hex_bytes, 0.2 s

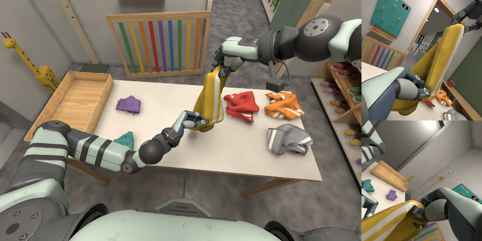R 99 293 335, -28 94 19, -77 -34 54, 0, tips 20 34 104, 19 50 107, 3 44 105, -11 39 102. L 80 454 284, 98 14 11, 11 1 -99, 0, tips 12 -32 106, 17 -45 106, 2 -41 107, -11 -38 102. Base. Head 5 58. Camera 686, 0 85 53, 100 0 0

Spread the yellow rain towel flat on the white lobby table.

800800800800800800FFF8008008008008008008008008008008008008037F07F97E47E1804FFF800800800800800800800800800800800800800800800800800
